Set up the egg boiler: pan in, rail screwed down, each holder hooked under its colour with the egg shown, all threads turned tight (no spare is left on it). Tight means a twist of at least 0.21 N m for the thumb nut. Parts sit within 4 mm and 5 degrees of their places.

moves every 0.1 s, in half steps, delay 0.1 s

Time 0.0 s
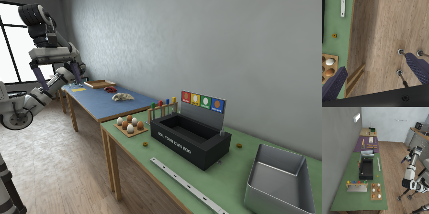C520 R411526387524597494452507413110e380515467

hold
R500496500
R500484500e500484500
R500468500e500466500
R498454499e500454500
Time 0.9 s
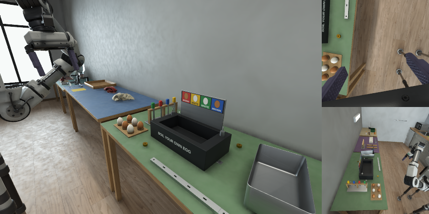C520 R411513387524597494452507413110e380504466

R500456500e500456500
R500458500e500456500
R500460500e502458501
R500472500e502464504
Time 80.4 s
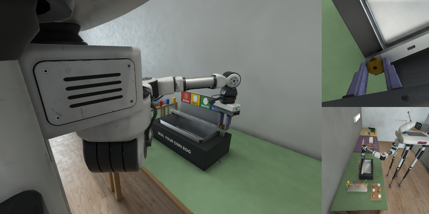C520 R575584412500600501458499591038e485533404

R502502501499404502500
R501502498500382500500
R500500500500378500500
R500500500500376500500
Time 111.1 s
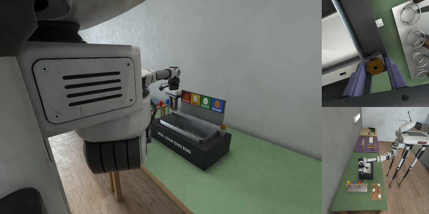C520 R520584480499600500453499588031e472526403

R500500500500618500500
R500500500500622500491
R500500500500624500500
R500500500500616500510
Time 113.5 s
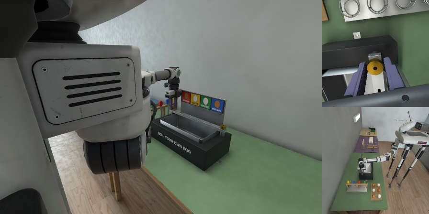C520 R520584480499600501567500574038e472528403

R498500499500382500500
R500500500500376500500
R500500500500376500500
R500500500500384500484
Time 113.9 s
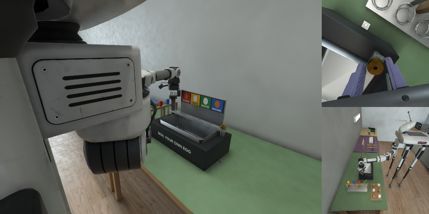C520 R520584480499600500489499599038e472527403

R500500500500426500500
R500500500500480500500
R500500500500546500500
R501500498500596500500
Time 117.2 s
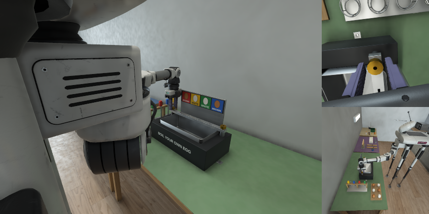C520 R520584480498600500561501579037e472527403

R500500500500380500500
R500500500500376500500
R500500500500376500500
R500500500500386500485
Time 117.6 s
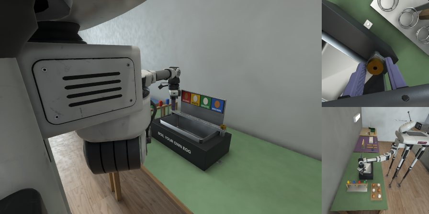C520 R520584480499600500478500598037e473526403

R500500500500426500500
R501500498500480500500
R501500498500546500500
R500500500500594500500
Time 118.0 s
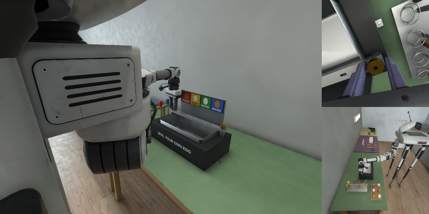C520 R520584480499600500460499592027e472526403

R500500500500618500500
R500500500500624500500
R500500500498624499493
R500500500498616499511
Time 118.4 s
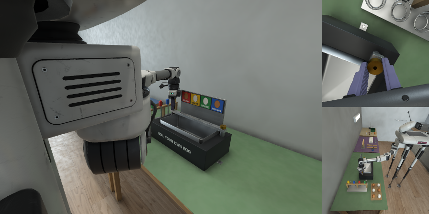C520 R520584480499600500544500590027e472527403

R500500500500574500500
R500500500500520500500
R500500500500454500500
R500500500500404500500
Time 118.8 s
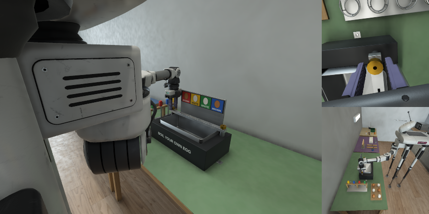C520 R520584480499600500560501580038e472527403

R500500500500382500500
R500500500500378500500
R500500500500376500500e500504503
R500500500500384500485
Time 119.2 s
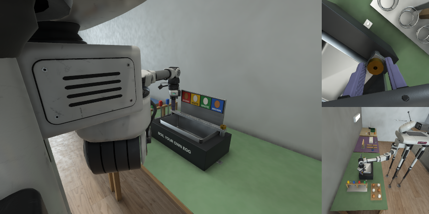C520 R520584480499600500478500598038e472527403

R500502500500426500500
R500500500499480502500
R500500500499546502500
R500500500500596500500
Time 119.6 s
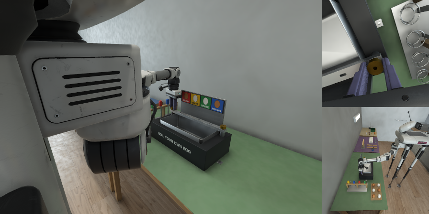C520 R520584480499600500460500592028e472527403

R500500500500618500491
R500500500500622500500
R500500500500624500500
R500500500498616499510
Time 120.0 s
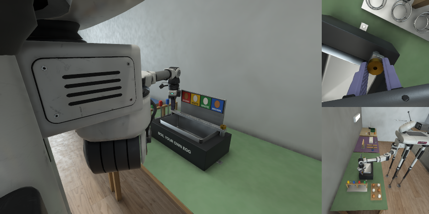C520 R520584480498600500544500590028e472528403

R500498500498574499500
R500498500500520500500
R502498501500456500500
R500500500500406500500
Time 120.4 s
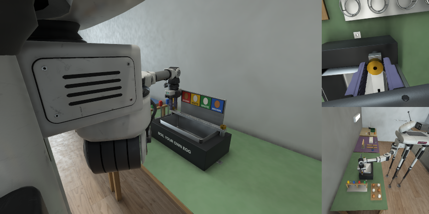C520 R520584480499600500561501579038e472528403

R500500500500380500500
R500500500500376500500
R500500500500376500500
R500500500500384500500
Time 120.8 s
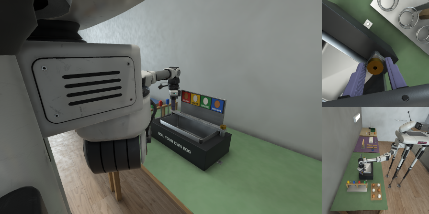C520 R520584480499600500478500598038e472527403

R500500500500426500500
R500500500500472500500
hold
hold
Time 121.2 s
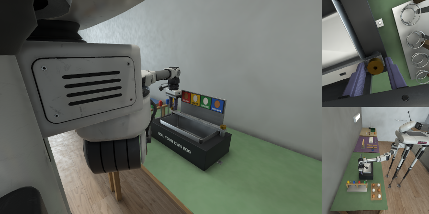C520 R520584480499600500448499585038e472527403

R500500500500500500485
R500500500500508500500
R500500500500550500500
R500500500500596500500
R500502500500618500500
R500500500500622500500
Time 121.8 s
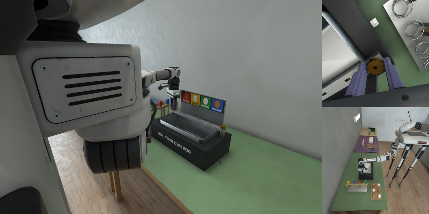C520 R520584480499600500490500600027e472527403

R500500500500624500493
R500500500500616500511
R500500500500574500500
R500500500500520500500
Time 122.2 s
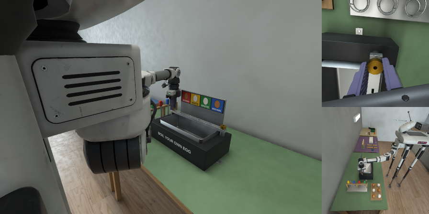C520 R520584480499600500567501574027e472528403

R500502500500454500500
R500502500500406500500
R500500500500382500500
R500498500500376500500
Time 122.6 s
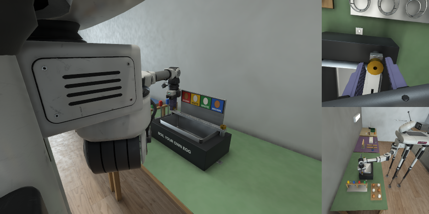C520 R520584480499600500533500594038e472527403

R502500501500376500500
R502500501500386500484
R500500500500426500500
R498500499500480500500
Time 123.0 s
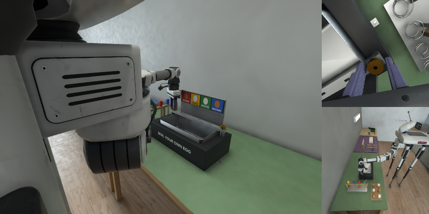C520 R520584480499600500452499588038e472526403

R498500499500546500500
R500500500500594500500
R501500498500618500500
R500500500500624500500
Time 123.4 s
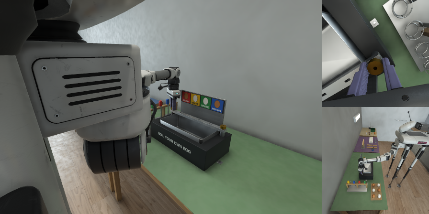C520 R520584480499600500490499599028e472527403

R500500500499624502492
R500500500500616500510
R502500501500574500500
R502500501500520500500
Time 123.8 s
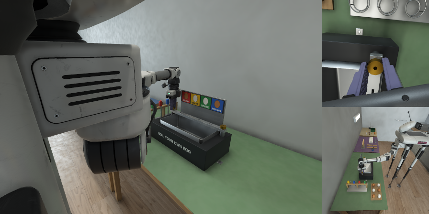C520 R520584480499600501567500574028e472528403

R502500501500454500500
R500500500500404500500
R498500499500382500500
R498500499500378500500
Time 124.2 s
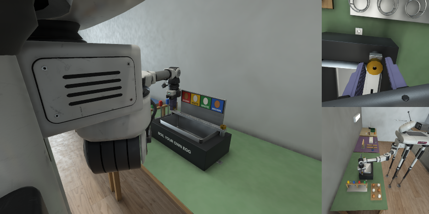C520 R520584480499600500533500594038e472527403

R500500500500376500500
R502500501500384500485
R500500500500426500500
R500500500500480500500
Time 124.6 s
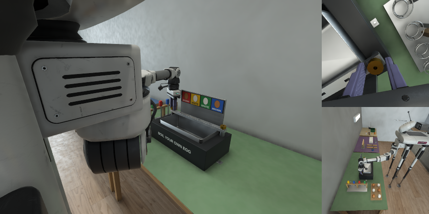C520 R520584480499600500452499588038e472526403

R500500500500546500500
R500500500500594500500
R500500500500618500494
R500500500500624500500
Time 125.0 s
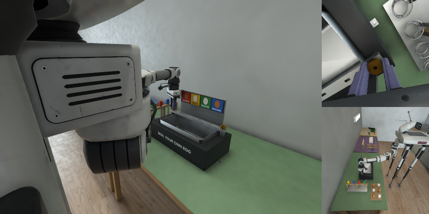C520 R520584480499600500490499599026e472527403

R500500500500624500500
R500500500500616500512
R500500500500574500500
R500500500500520500500
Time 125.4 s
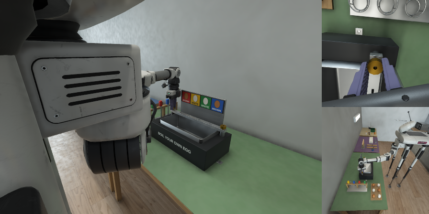C520 R520584480499600501567500574026e471528403

R500500500499454502500
R500500500499404502500
R502500501500382500500
R500500500500378500500
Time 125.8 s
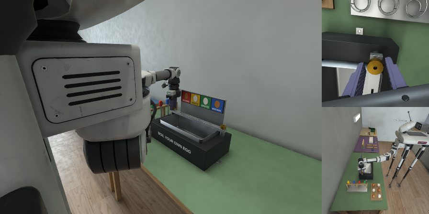C520 R520584480498600500533501595038e472527403

R500500500500376500500
R500500500500384500500
R500500500500426500500
R500500500500472500500
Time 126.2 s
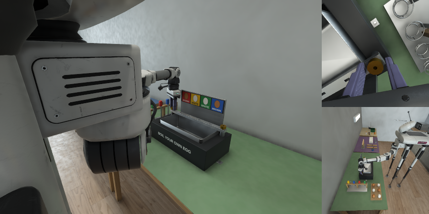C520 R520584480499600500452500588038e472526403

hold
hold
R500500500500500500485
R500500500500508500500
R500500500500550500500
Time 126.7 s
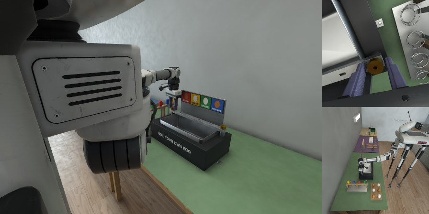C520 R520584480499600500449500586031e472526403

R500500500500596500500
R500500500500618500491
R500500500500622500500
R500500500500624500500
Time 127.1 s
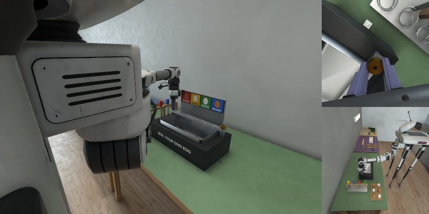C520 R520584480499600500523500597027e472527403

R500500500500616500511
R500500500500574500500
R500500500500520500500
R500502500500456500500
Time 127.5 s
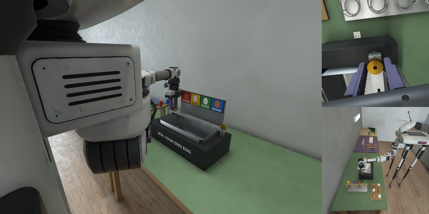C520 R520584480499600500569501572038e472527403

R500502500500406500500
R500500500500380500500
R500498500500376500500
R500500500500376500500e502502501
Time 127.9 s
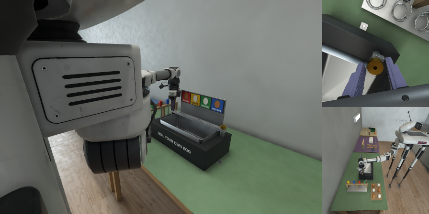C520 R520584480499600500500500600038e472527403

R500500500500384500484
R500502500500426500500
R500500500500480500500
R500500500500546500500
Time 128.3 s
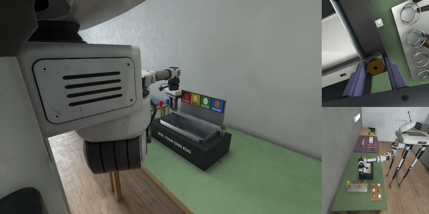C520 R520584480499600500449499586038e472527403

R500500500500596500500
R500500500500618500500
R500500500500622500500
R500500500500624500493
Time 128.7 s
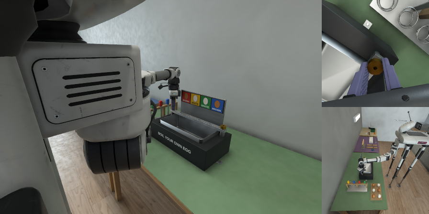C520 R520584480499600500523500597026e472528403

R500500500500616500512
R500500500500574500500
R500500500500520500500
R500500500500456500500
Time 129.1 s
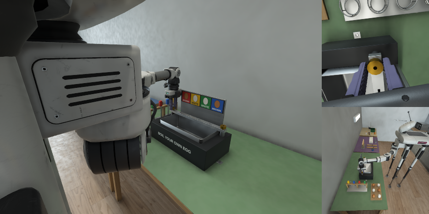C520 R520584480499600501569500572038e471528403

R500500500500406500500
R500500500500380500500
R502500501500376500500
R502500501500376500500
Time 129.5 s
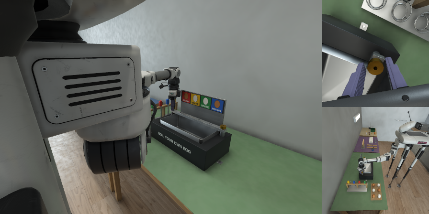C520 R520584480499600500500500600038e472527403

R500500500500384500484
R498500499500426500500
R500500500500480500500
R500500500500546500500
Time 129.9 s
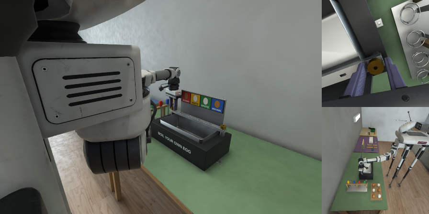C520 R520584480499600501449499586028e472527403

R501500498498596499500
R500500500498620499500
R500500500500624500492
R500500500500624500500
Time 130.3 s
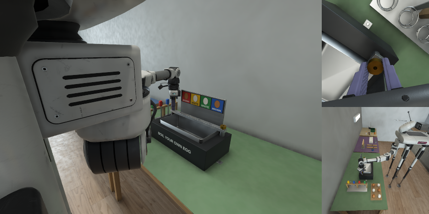C520 R520584480499600500524500597027e472527403

R500500500500614500510
R500500500500574500500
R500500500500520500500
R502500501500454500500
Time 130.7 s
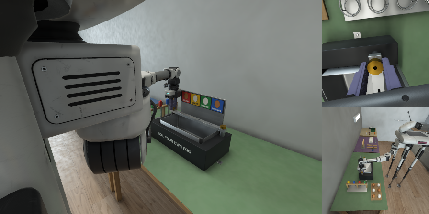C520 R520584480499600500569501572027e472528403

R502500501500406500500
R500500500500382500500
R500500500500376500500
R500500500500376500500
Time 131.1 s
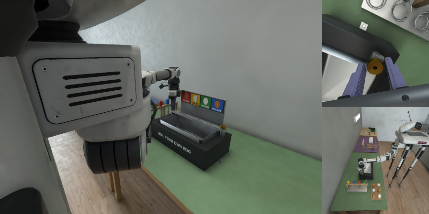C520 R520584480499600500500500600037e472527403

R500500500500384500500
R500500500499426502500
hold
R500500500500496500500
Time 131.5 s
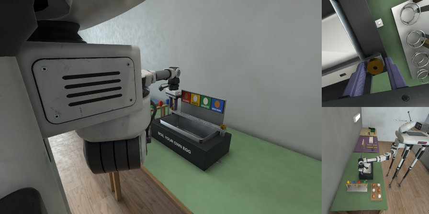C520 R520584480499600500448500585037e473527403

hold
hold
R501500498500502500485
R501500498500510500500
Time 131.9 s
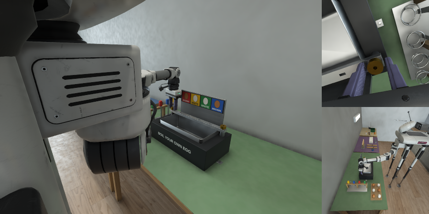C520 R520584480499600500448499585037e472526403

R500500500500550500500
R499500502500594500500
R500500500500618500500
R500500500500622500500
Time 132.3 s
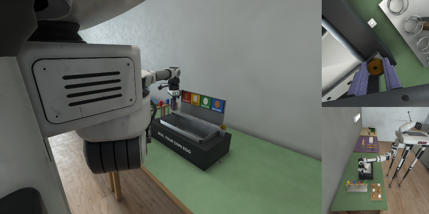C520 R520584480499600500490500600027e472527403

R500500500500624500492
R500500500500616500511
R500500500500574500500
R500500500500520500500
